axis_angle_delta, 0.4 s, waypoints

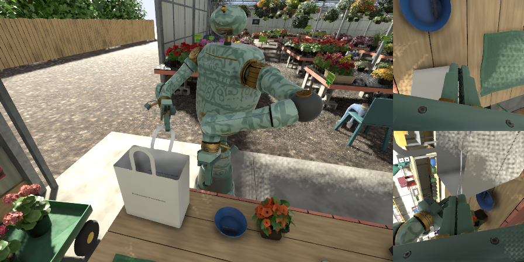R 424 117 359, 31 79 -52, -8 -53 -85, 1. L 393 395 264, 20 28 -94, 84 45 31, 4. Camera 702 766 777, -47 -71 -52, -84 54 3

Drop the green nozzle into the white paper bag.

right position: 0.0 0.0 0.0; gripper: 0.0
left position: 6.0 -5.6 9.5; rotation: -0.71 -0.70 0.05 19.1; gripper: 0.0
